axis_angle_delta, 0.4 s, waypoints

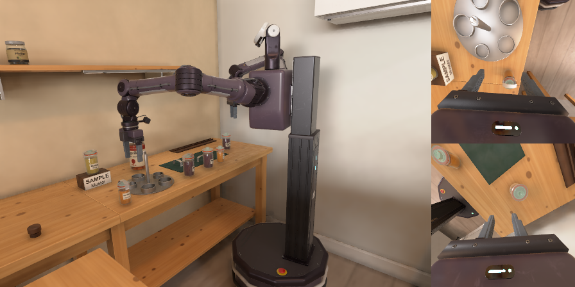R 391 -252 235, 0 -1 -100, 76 -65 1, 38. L 472 529 171, 0 1 -100, -98 18 0, 83. Base. Camera -374 1272 494, 50 -83 -25, -86 -50 -3

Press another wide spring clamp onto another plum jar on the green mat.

right position: 0.0 0.0 0.0
left position: 2.2 -10.5 2.1; rotation: -0.78 0.60 -0.15 0.2
